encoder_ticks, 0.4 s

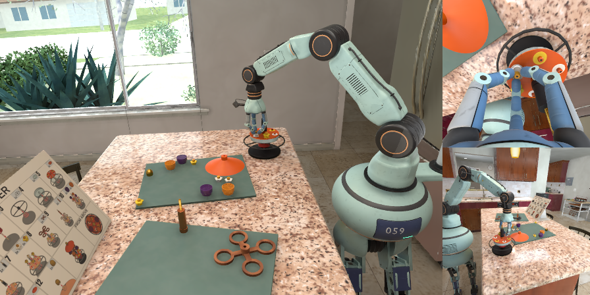R joints 131 40 83 4 61 101, -383 -436 1040, 0 2 -100, -59 81 1, 14, tips 0 -12 146, 15 9 147, -14 8 147. Torso joints 302. Base. Camera 962 -527 1590, -91 -4 -42, -2 100 -6
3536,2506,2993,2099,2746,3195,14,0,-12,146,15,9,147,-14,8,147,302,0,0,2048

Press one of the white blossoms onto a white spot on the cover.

3537,2506,2992,2099,2747,3189,32,0,-25,147,21,13,147,-21,13,147,302,0,0,2048
